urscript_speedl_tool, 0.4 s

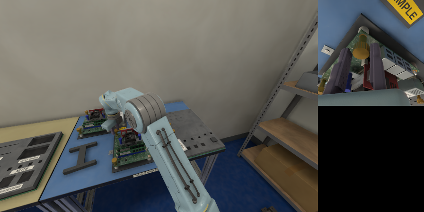R -250 478 511, 0 100 0, 37 0 93, 30. Camera 526, 0 53 85, 100 0 0

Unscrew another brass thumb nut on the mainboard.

speedl(in_tool([-0.005, -0.009, 0.001, 0.00, 0.00, 0.67]), a=5)
rq_move(189)
